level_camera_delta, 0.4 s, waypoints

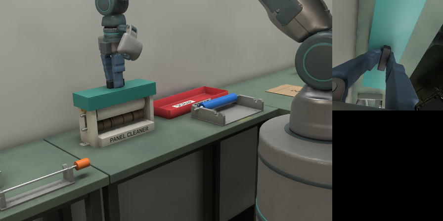R -162 282 1210, 0 100 0, 68 0 -74, 17. Base. Camera 454, -1 30 96, 100 3 0

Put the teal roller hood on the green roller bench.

R497496503500502500491 B500500500
